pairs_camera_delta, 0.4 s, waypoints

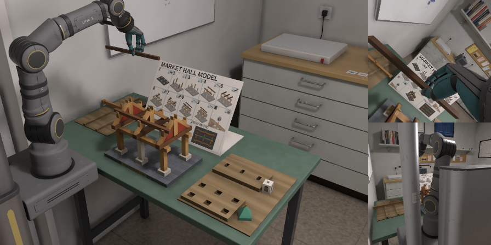R -181 -262 1375, -1 87 49, 62 -38 69, 7, tips 12 29 104, 17 49 106, 4 50 104. Base. Camera 803, 0 -88 -48

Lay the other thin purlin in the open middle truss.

position x=+74 y=+11 z=-93 rotation rx=-0.3 ry=+0.1 rz=-0.1 grip=-7 thumb thumb_x=+1 thumb_y=+12 thumb_z=-4 index index_x=+0 index_y=-9 index_z=-3 middle middle_x=-1 middle_y=-4 middle_z=-2
